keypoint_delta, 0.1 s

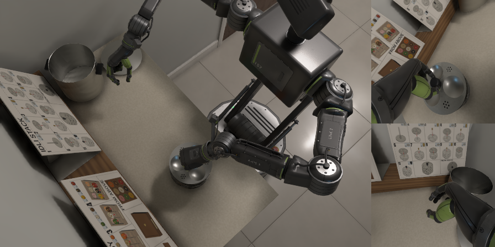R -218 1160 647, 14 84 -52, -98 2 -21, 25, tips 15 27 124, 23 66 125, 6 67 125, -10 40 66, -21 39 59. L 48 1189 335, 4 100 2, 99 -4 10, 13, tips 16 -26 124, 15 -65 125, 7 -44 67, -10 -40 59, -21 -40 54. Base. Camera 1349, 2 93 37, 100 -2 0

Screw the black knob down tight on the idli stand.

R500500500505500501496500499i500500500r500500499l500500499 L501498502484501489510499505t502483495i503517495m500500497r500499498l500499498 B500500500
